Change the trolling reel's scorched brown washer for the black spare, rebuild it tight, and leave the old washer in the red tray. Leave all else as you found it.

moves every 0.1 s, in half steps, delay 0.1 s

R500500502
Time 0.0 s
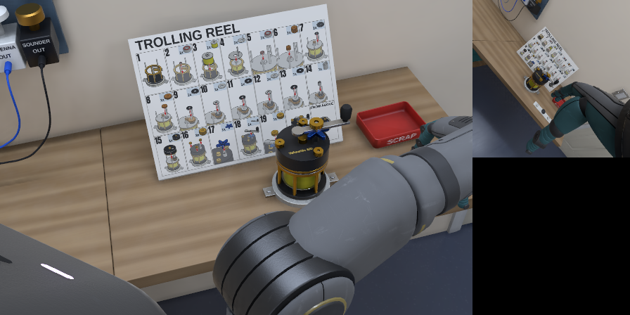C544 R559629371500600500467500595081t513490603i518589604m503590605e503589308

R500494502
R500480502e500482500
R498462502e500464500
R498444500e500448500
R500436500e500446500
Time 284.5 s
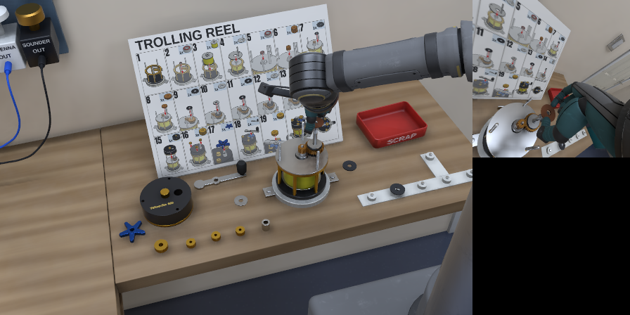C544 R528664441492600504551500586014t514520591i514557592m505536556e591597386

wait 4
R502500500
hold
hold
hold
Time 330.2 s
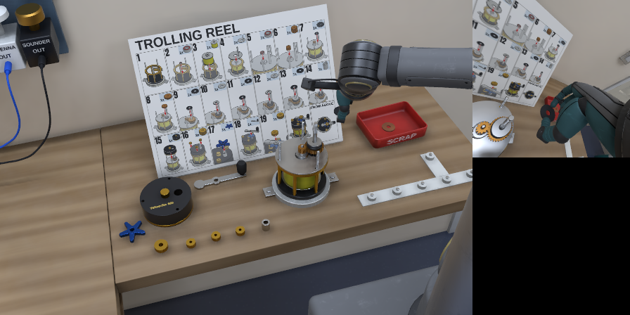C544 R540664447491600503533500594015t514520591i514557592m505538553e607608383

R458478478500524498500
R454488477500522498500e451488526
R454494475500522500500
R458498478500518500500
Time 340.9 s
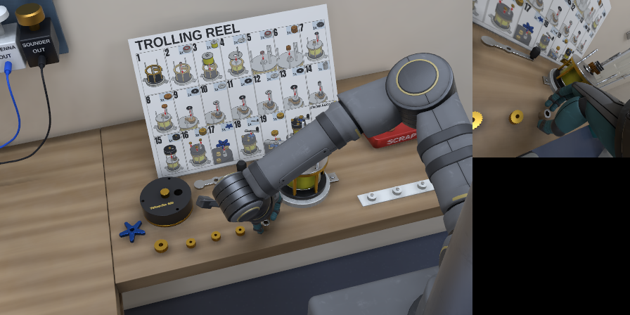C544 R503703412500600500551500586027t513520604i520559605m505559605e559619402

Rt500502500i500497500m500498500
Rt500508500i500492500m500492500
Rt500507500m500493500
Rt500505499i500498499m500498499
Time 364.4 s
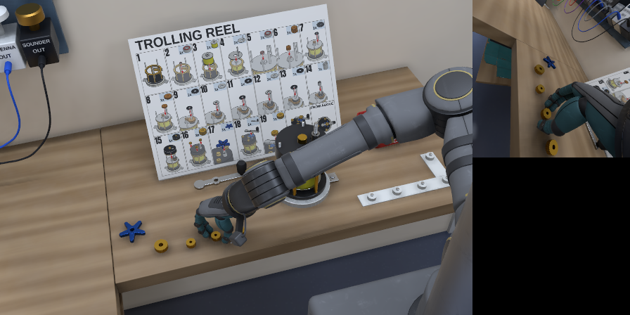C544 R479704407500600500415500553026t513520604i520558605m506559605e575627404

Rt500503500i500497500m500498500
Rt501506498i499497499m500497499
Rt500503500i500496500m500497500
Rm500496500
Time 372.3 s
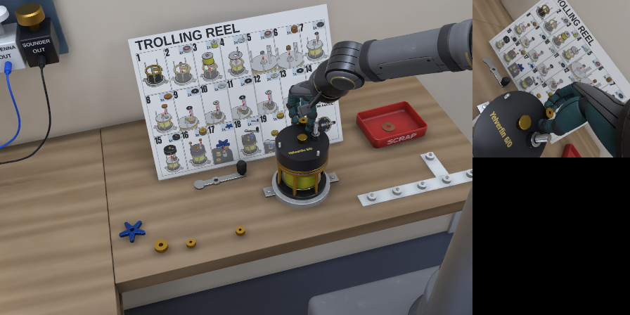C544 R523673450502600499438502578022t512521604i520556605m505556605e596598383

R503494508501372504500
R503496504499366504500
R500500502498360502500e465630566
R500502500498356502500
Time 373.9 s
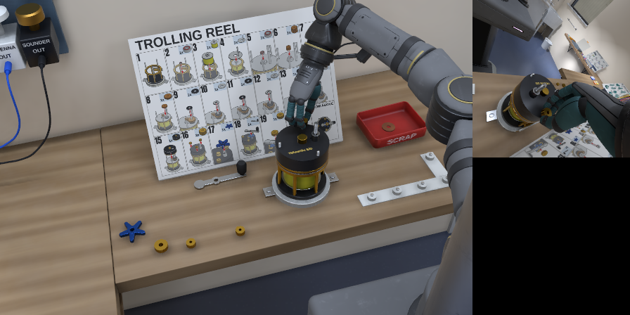C544 R524672451501600500426501433011t512528604i520552605m505551604e581632404

R502496500500628502500t501509498i499496499m500497499
R500498500500632502500t501510497e623466441
R500498500500634502500t501511496i499494498m500496498
R500498500501634504500t502513496m500495498
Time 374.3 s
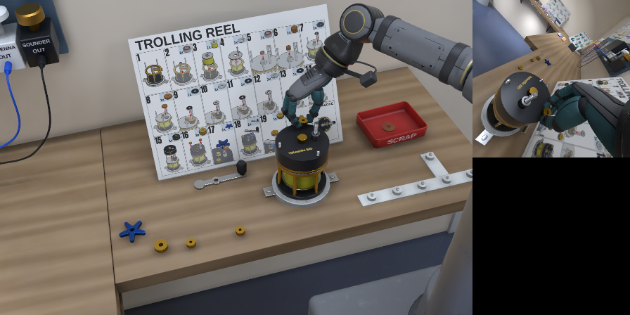C544 R524672451502600500400502502011t512528604i520552605m505551605e602626395

R500498500501632504500
R500498500501628504500t502514495i498493498m500495498e475348439
R498500498498622502500
R498500498498618502500
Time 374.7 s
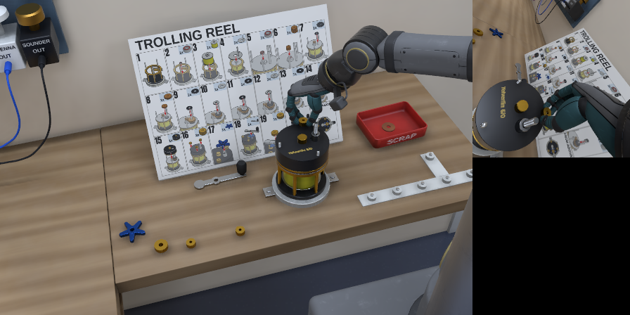C544 R524672451501600500423501563010t513528604i520552605m505550604e604609387

R498498500500614502500e374384454
R500498502502618502500
R500496502502624502500
R499496504502630500500e409494516
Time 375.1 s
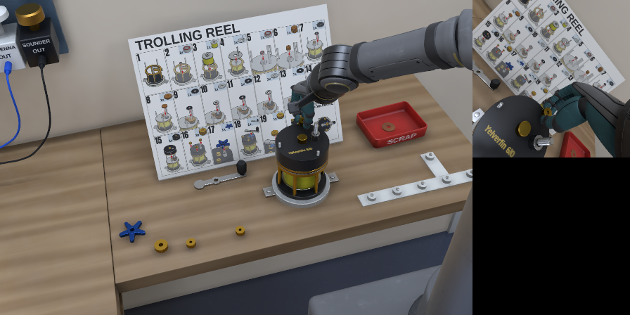C544 R524672450500600499479501598010t512528604i520552605m505550604e585588380

R499496504502632500500
R501498504502634500500
R500498502500634498500
R500498502500634498500e424566558
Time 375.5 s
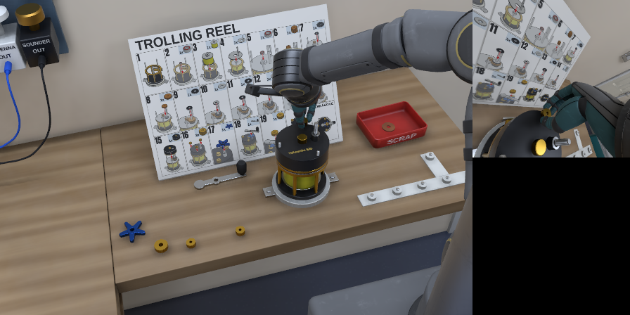C544 R524672451499600500560501580011t511527604i519550605m505550604e567591385

R500498502498634498500
R502500502498634498500
R502500500498634498500
R502500500498604498500
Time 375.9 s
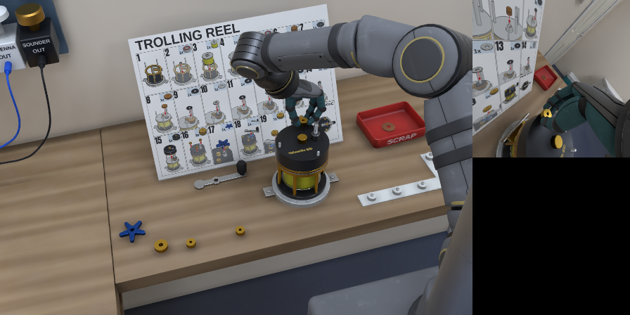C544 R524672451499600501599501515011t510527604i519550605m505550604e555603394

R502500500498562498500t505514496i500496499m500496499
R502498500498492498500t502506498i500498499m500498499
R502498500498430500500t500499500i499500500m500499500
R502498500498384500500t500498500i499501500m500501500e555420463
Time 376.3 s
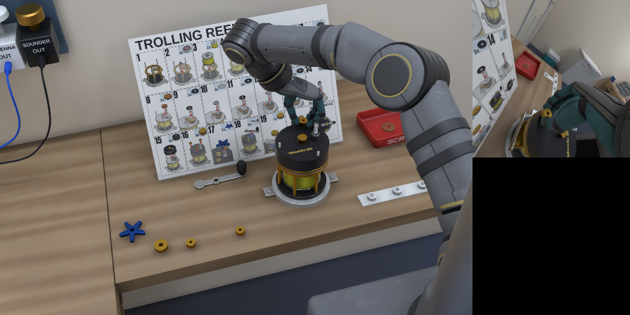C544 R524672451500600501600500504012t510526604i520551605m505551605e552606395

R502500500498364500500t500498500i500502500m500502500
R500500498500358498500t500499500i500503500m500502500e577420448
R502500498500358500500t500498500i500504500m500503500
R501500496500358500500
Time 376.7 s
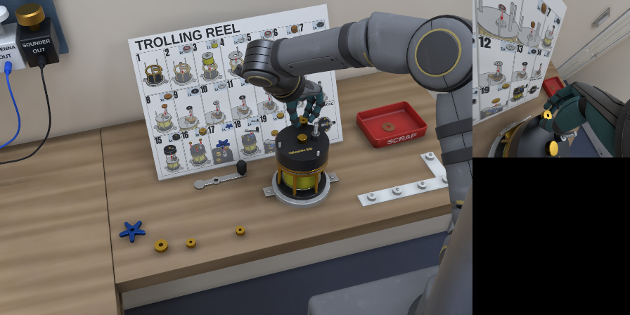C544 R524672451500600501574500567017t510523604i519553605m505553605e561595389

R501500496498358500500e581452445
R499502496498356500500t499499499
R500502498498356500500t500500499m500501500
R500502500498360500500t501500500i501501500e621540508
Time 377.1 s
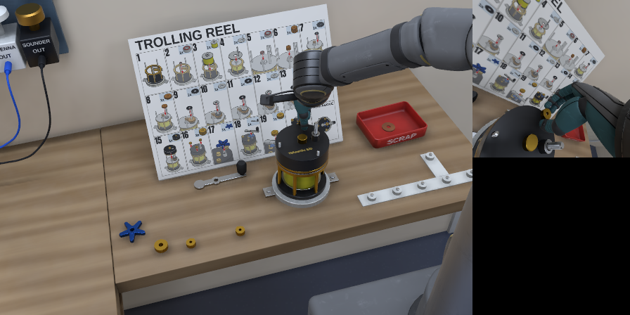C544 R524673450501600499491501600021t510522604i519555605m505555605e578585378

R500498502500368502500t502500501m500501500e647590537
R501494506501374504500t502500501
R503492508501374506500
R503494506501370506500m501501500
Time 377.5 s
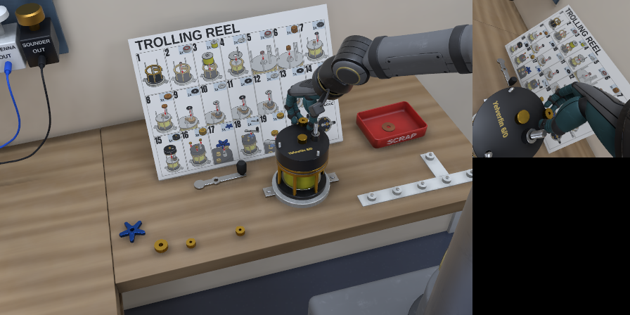C544 R524672450502600500425502566022t512522605i520556605m505556605e600603386

R503496504499364504500
R502500502498360502500e470636567
R500500500498358502500
R500502498496356503500t501505500i500497500m500496500
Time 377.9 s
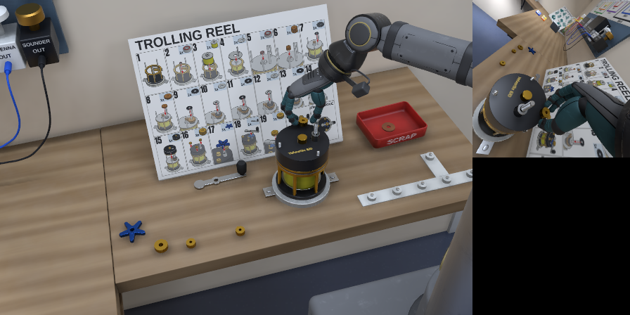C544 R524672451501600501400501503022t512522605i520556605m506557605e603623393

R500502498496356501500t501506500i500496500m500495500
R497500496496370501500i500496500
R497498496498412500500t500505500i500501500
R499498496t500502499i499498499
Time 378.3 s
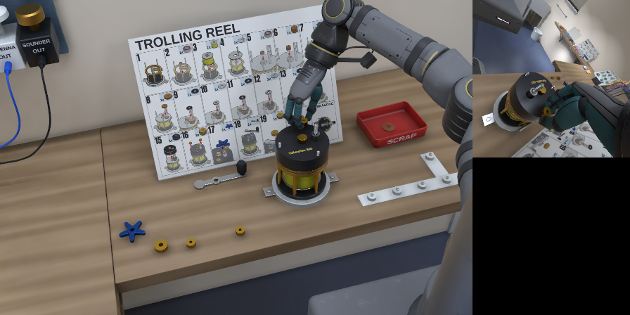C544 R524672451499600500432500427014t513527605i520554605m506552605e578631404

Rt500508497i499496499m499497499
Rt501512495i499494498m499495497
hold
Rt501513496i499494499m500495498
R502498500500530500500t501513496e540506496
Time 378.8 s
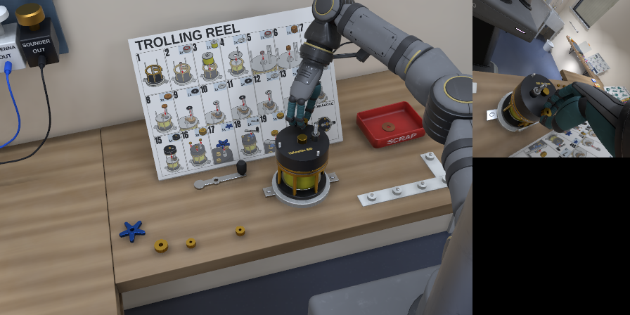C544 R524672451500600500436500423012t513528604i520552605m505551604e575631405

R502498500500572500500t501514496i499494499
R502498500500610500500m500495498
R502498498500628500500i499494498e637480453
R500498498500634502500
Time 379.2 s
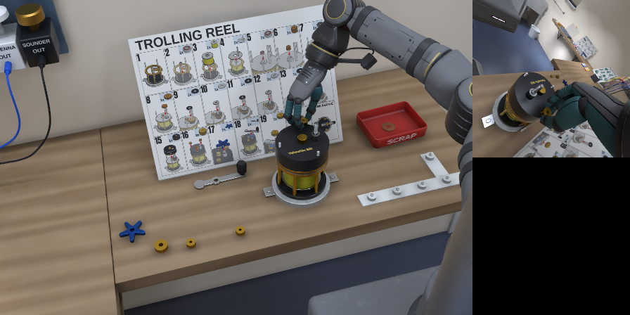C544 R524672451501600500411501455011t512529604i520552605m505551605e592630400

R500498500500634502500
R500498500501634504500e563406436
R498498500501632504500
R498500500501628504500
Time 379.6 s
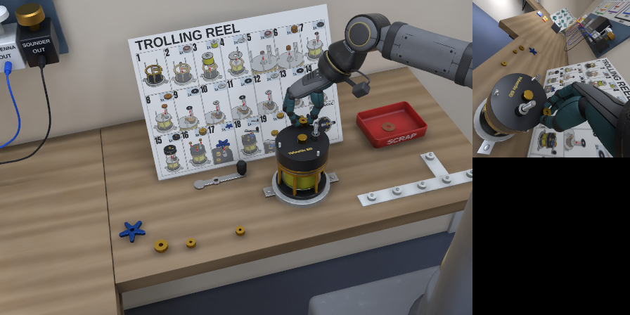C544 R524672451502600500405502531011t513528604i520552605m505551605e605616390

R498502500500622502500e416336440
R498502500500618502500
R498500500500614502500e369388451
R500498502500618502500
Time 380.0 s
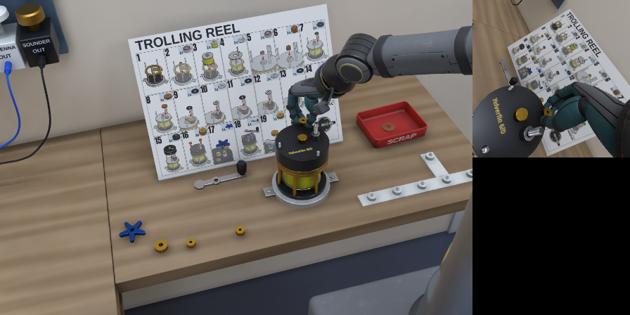C544 R524673450501600499448501585011t512528604i520552605m505551604e588590380

R501498504502622502500
R501498504502628500500e411496515
R501498504502632500500
R501498504502634500500
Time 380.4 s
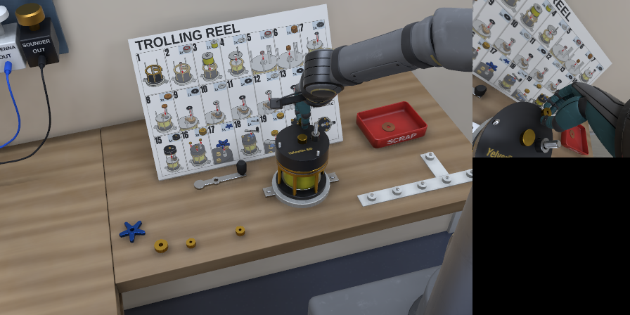C544 R524672450499600499516501599011t512528604i520552605m505551604e572587380

R501500504500636498500t503514495e426554558
R500500502500636498500
R502500502498634498500
R502500500498634498500t504516495m500496499
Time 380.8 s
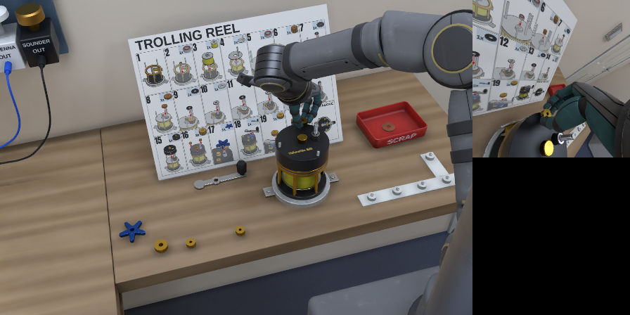C544 R524672451499600500581501559011t511527605i519550605m505551604e560596389

R502500500498632498500e432594549
R502500500498604498500
R502500500498562498500t504514495i500497499
R502500500498494498500t502506498i500498499m500498499
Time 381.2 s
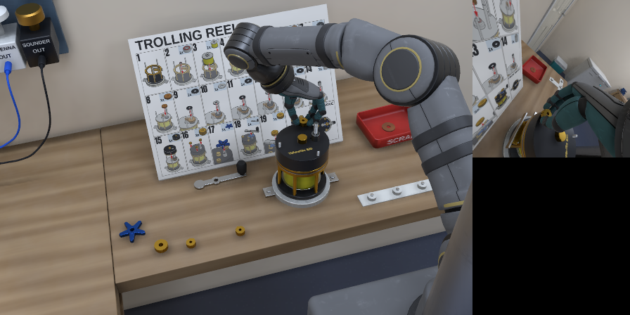C544 R523672451499600501600501499011t511528604i519551605m505552605e552606395

R504500499498430498500t500499500i500499500m500500499
R504500499498384500500t500498500i500501500m500501500e557422465
R502500500498364500500t500498500i500502500m500502500
R502500498498358500500t500499500i500503500m500502500
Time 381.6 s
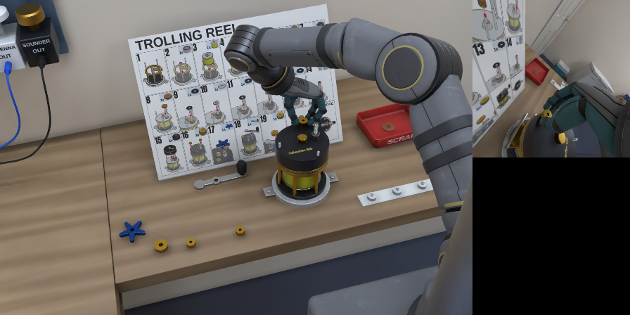C544 R524672451500600501598500522014t511525605i520551605m505552605e555602393

R501500496500358498500t499498500i500504500m500504500e578428444
R501500496500356498500i500502500m500503500
R501502496498356500500t499499499
R499502496498356500500e583472457
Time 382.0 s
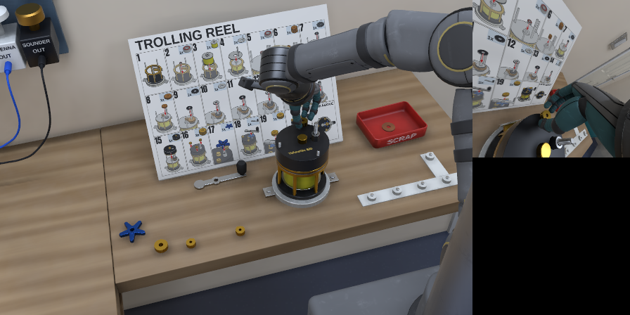C544 R524672451500600501551499586021t511522605i520554605m505556605e568589384

R499502496498356500500t500499500
R500502498498362500500t501500500i500501500e623540510
R500498502500368502500
R501494506501372504500i500502500
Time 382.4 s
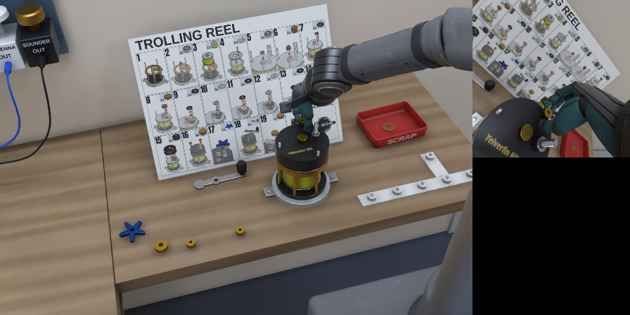C544 R524673450502600498462502592022t512522604i520555605m505557605e588591381

R503492508501372506500t501500500e628672560
R503494506501370506500e584684562
R503496504499364504500
R502500502499360504500
